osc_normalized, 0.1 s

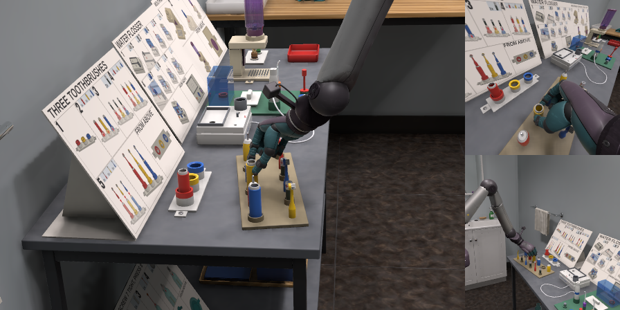R 604 -106 72, 51 8 -86, 16 -99 0, 10, tips 15 28 124, 15 62 125, 6 44 73, -10 41 64, -21 40 58. Base. Camera 817 1308 718, -11 -91 -40, -99 14 -5

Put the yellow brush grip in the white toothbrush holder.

[0.000, -0.004, 0.014, 0.000, 0.000, 0.000, 1.00, 0.001, 0.007, -0.003, 0.000, 0.000, 0.000, 0.000, 0.001, -0.009, 0.000, 0.000, -0.010, 0.000, 0.000, 0.000, 0.000, 0.000, 0.000]
